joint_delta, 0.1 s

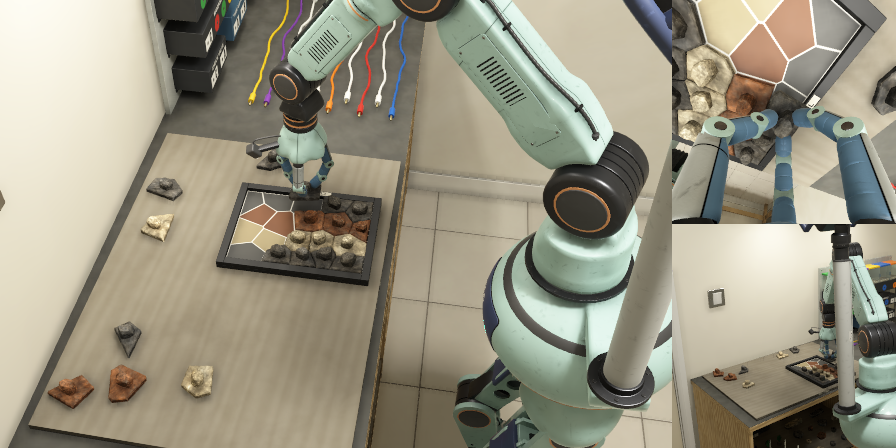R joints 22 38 103 2 35 65, 457 -189 79, -2 0 -100, 3 -100 0, 19, tips 0 -16 146, 15 9 145, -17 9 146. Torso joints 315. Base. Camera 222 876 1145, 11 -67 -73, -99 -17 1

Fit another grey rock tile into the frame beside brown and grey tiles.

R499514501499484499485t500511495i486491492m513490493 B500500500
